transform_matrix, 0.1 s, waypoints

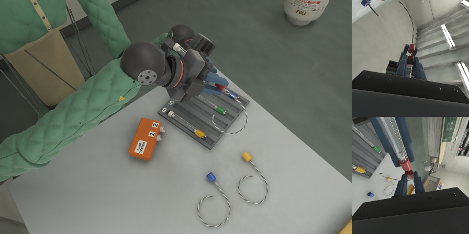R 861 209 223, 43 69 -58, 11 60 79, 18. L 811 224 215, 88 -37 28, 8 72 69, 17. Camera 1091 -120 746, -39 32 -86, 68 73 -4
right matrix: -0.898 0.108 0.427 0.861 0.401 0.603 0.690 0.209 -0.183 0.791 -0.584 0.223; gripper: 0.018
left matrix: 0.458 0.084 0.885 0.811 0.584 0.723 -0.371 0.224 -0.670 0.686 0.282 0.215; gripper: 0.017

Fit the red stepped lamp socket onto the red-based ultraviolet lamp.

right matrix: -0.907 0.100 0.409 0.860 0.385 0.588 0.711 0.208 -0.169 0.803 -0.572 0.224; gripper: 0.000
left matrix: 0.458 0.083 0.885 0.811 0.584 0.723 -0.370 0.224 -0.670 0.686 0.283 0.215; gripper: 0.000
